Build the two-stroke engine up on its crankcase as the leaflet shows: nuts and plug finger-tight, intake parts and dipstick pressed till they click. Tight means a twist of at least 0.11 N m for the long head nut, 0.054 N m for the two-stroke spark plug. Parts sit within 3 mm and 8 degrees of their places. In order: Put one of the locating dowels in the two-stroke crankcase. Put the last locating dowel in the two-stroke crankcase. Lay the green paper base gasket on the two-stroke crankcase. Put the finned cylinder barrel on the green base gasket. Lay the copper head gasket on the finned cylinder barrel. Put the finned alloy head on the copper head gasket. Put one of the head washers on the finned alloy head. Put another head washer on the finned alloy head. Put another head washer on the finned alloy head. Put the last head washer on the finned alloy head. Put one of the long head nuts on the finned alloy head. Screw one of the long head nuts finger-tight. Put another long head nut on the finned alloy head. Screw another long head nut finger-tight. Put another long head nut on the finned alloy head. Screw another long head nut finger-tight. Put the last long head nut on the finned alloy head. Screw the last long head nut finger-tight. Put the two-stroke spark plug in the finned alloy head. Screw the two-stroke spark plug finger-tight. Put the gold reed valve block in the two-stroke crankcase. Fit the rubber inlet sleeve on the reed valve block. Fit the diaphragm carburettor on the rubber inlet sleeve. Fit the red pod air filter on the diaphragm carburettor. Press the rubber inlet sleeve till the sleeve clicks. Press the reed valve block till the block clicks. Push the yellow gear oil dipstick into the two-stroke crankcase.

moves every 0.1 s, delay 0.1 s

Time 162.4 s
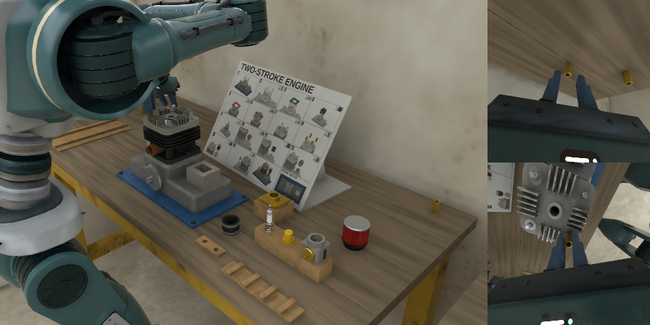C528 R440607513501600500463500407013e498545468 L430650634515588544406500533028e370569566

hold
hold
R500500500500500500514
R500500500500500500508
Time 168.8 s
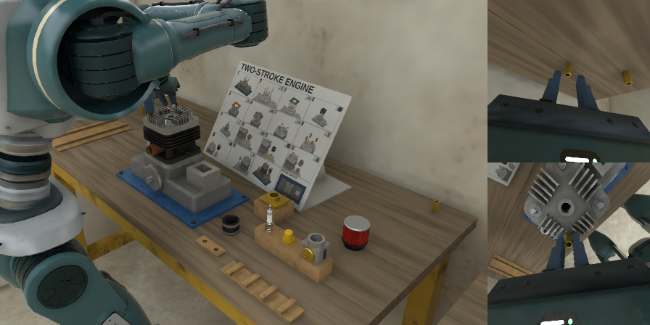C528 R440607513501600500511500401015e498545468 L430650634515588544406500533028e370569566

hold
R500500500501501500515
R500500500501500500507
R500500500500500500500
hold
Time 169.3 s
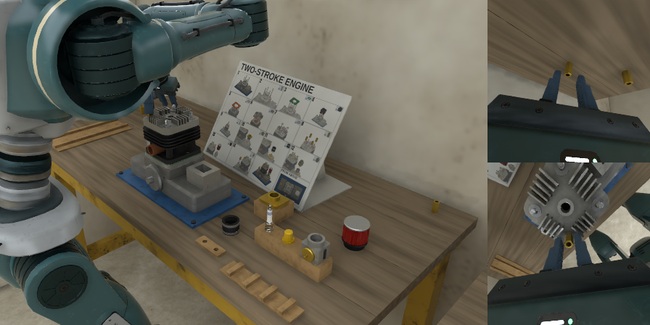C528 R440607513501600501511501401022e498545468 L430650634515588544406500533028e370569566

hold
hold
R500491500 L501507504
R501481499 L501513507
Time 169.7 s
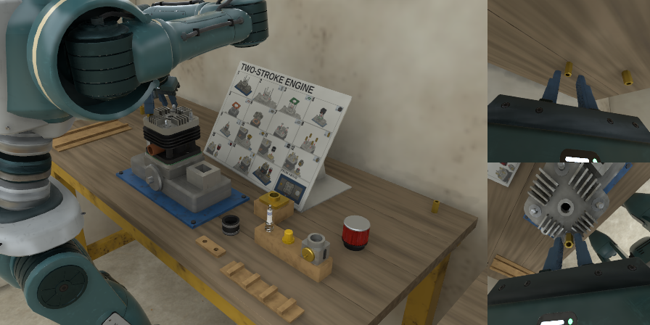C528 R440606513501600500510500401022e498545468 L430650634515588544406500533028e371570566

R508476492 L502517509
R517477483 L503516509500499499500
R528479472 L503511505
R537483463e534489460 L501505502500500500471
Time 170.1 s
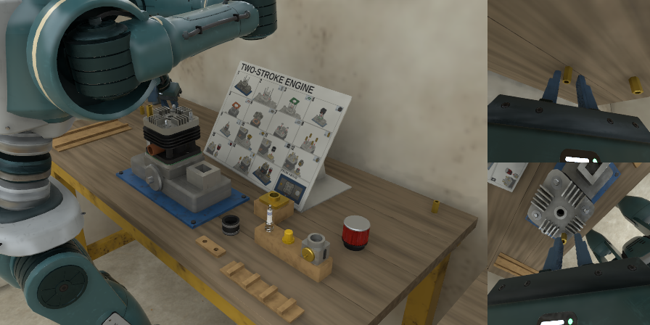C528 R447596506501600501510501401022e505540460 L431657638515589544405500533028e378574564

R541487458e535491452
R542489456e533494446
R543492456
R544494456
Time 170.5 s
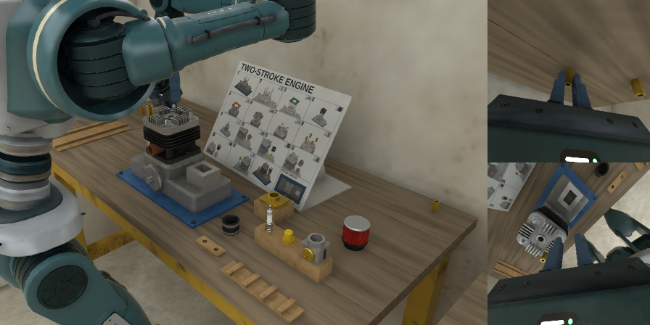C528 R465591488501600501510501401022e520537438 L431657638515589544405500533013e378575564

R544495456
R544497455
R543498455
R543500456
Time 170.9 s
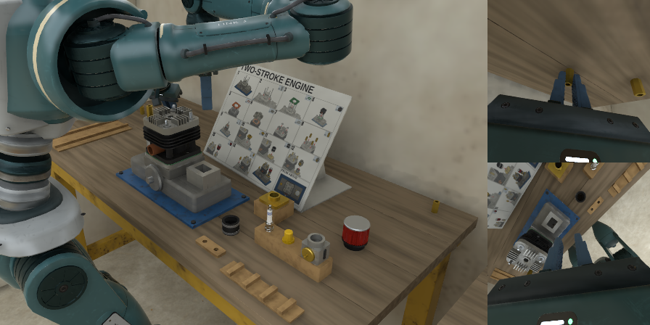C528 R485590467501600501510501401022e526540408 L431657638515589544406500533013e378575564

R543501456e492506430
R544503455e485506430
R543505456
R543507457
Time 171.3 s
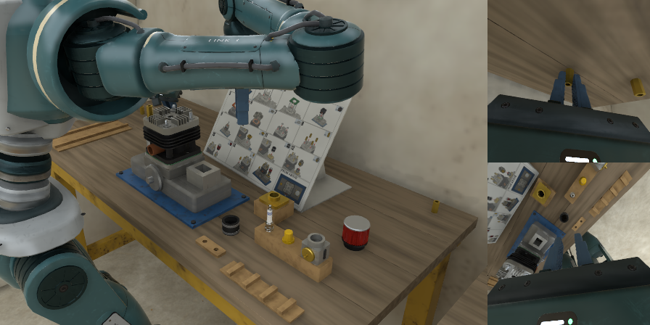C528 R501591450501600501510501401022e520543378 L431657638515589544406500533013e378575564

R539511461
R531514468
R520515479
R511513489
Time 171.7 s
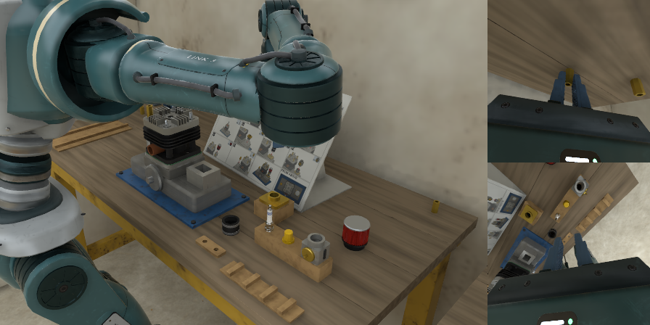C528 R514596436501600501510501401022e511547362 L431657638515589544406500533013e378575564

R505508496
hold
hold
hold
L500490499500501500500
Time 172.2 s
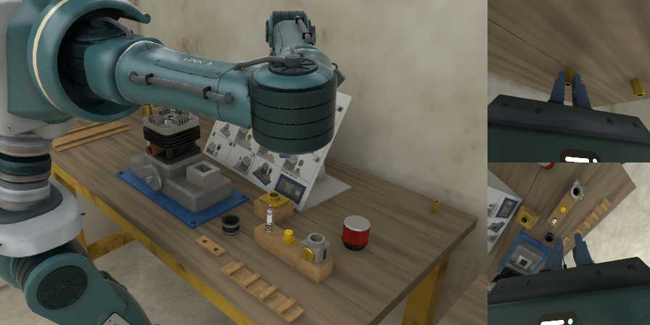C528 R516598435501600500510500401022e510547361 L431657638515589544405500533013e378575564

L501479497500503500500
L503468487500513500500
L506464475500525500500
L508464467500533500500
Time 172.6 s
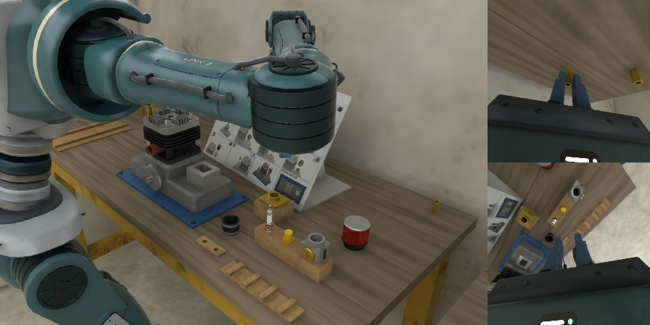C528 R516598435501600500510500401022e510547361 L432647634521588542411500545013e367567567

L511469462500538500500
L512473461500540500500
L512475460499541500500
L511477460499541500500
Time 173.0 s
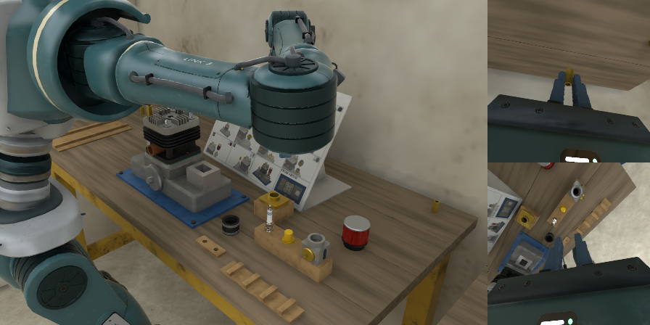C528 R516598435501600500510500401022e510547361 L437634618539588525448499585014e355562566

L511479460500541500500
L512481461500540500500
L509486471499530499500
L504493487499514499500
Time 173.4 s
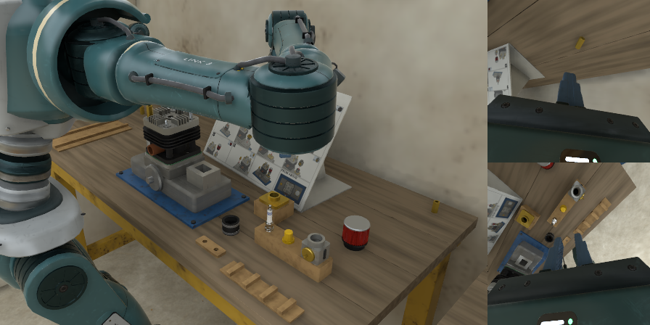C528 R516598435501600500510500401022e510547361 L442625602546589499503500600000e353561566

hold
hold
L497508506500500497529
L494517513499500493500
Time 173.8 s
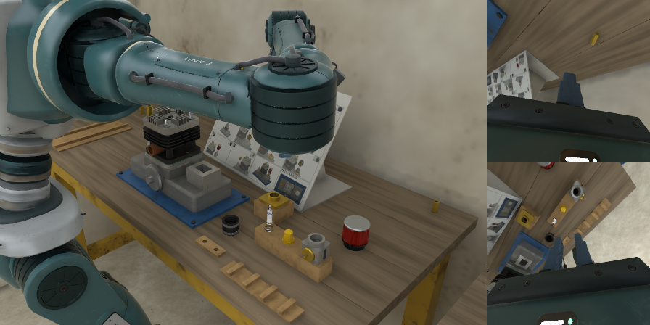C528 R516598435501600500510500401022e510547361 L442625601547588495510500600000e353561566

L490531520499500488500
L489541524499500486500
L489547525499499486500
L492543522499499487500
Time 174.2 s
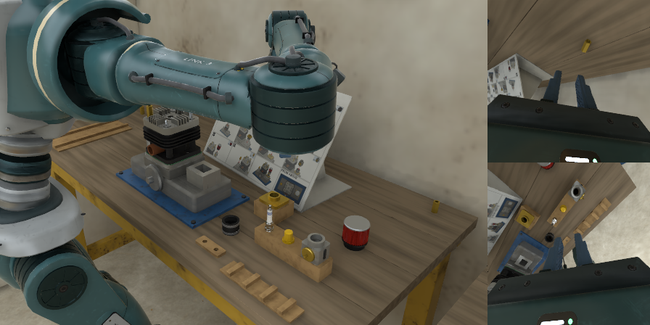C528 R515598435501600500510500401022e510547361 L438639609562579494510500599029e355572564

L495533516499500491500
L499521509500500495500
L501510504
L500503501501500499500
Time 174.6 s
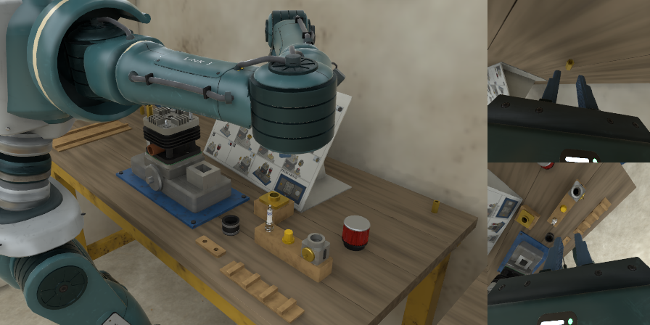C528 R516598435501600500510500401022e510547361 L436652615570571493510500600029e362581561

hold
L500500500
hold
hold
hold
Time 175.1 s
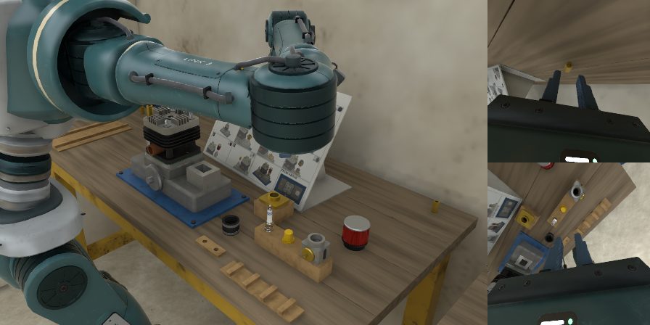C528 R516598435501600500510500401022e510547361 L436652615571570493510500600029e362581561

L507506499500500501500
L513511498
L515513498500500501500
L512512499
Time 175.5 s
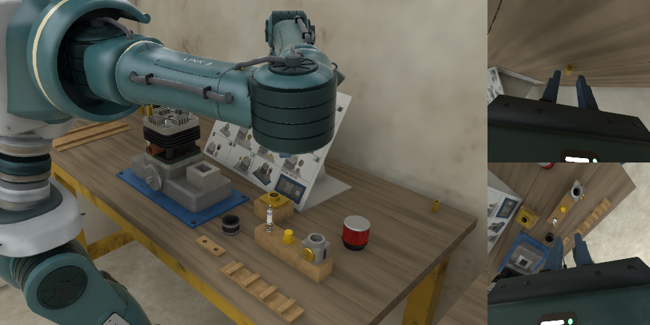C528 R516598435501600500510500401022e510547361 L440656615570571493510500600029e368583561

L511511499
L509509499
L506506499
L503503500
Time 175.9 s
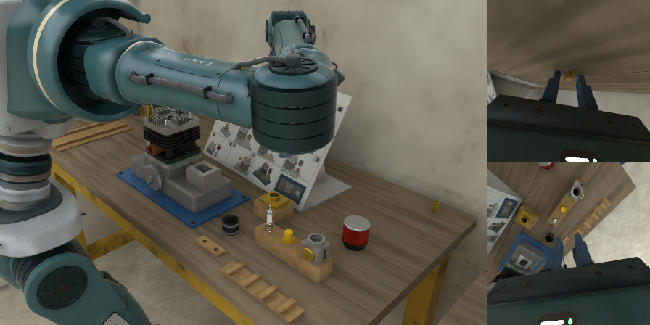C528 R516598435501600500510500401022e510547361 L444659614570571493510500600029e374586559

hold
hold
hold
L500500500500500500471
hold
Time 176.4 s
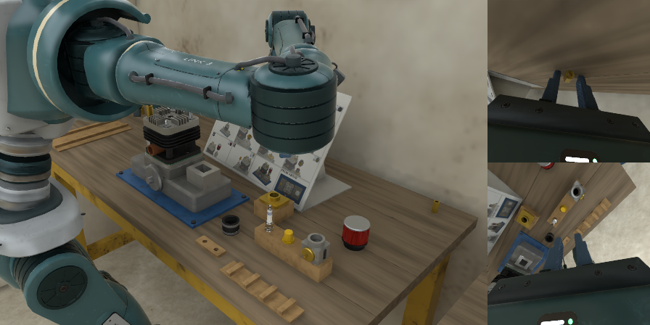C528 R516598435501600500510500401022e510547361 L444660614570571493510500600025e375586559

hold
hold
hold
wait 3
L500490500
